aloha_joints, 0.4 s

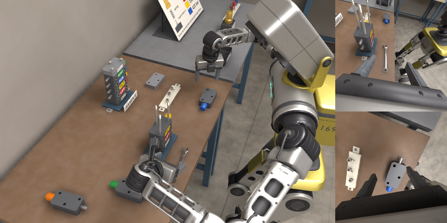R joints 38 69 -36 129 -105 106 120, 335 -311 950, 3 -9 -100, -94 -33 0, 79. L joints 49 58 -43 91 -55 93 -79, 402 212 1004, -26 -78 -57, -95 32 0, 79. Torso joints 424. Base. Camera 289 853 1856, 14 -71 -69, -98 -19 0
[0.852, 1.012, -0.747, 1.597, -0.964, 1.616, -1.379, 0.72, 0.662, 1.211, -0.627, 2.255, -1.835, 1.847, 2.091, 0.72, 0.424, 0.000, 0.000, 0.000]

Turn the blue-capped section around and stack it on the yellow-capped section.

[0.852, 1.012, -0.747, 1.597, -0.964, 1.616, -1.379, 0.72, 0.679, 1.217, -0.666, 2.283, -1.760, 1.789, 2.580, 0.72, 0.424, 0.000, 0.000, 0.000]
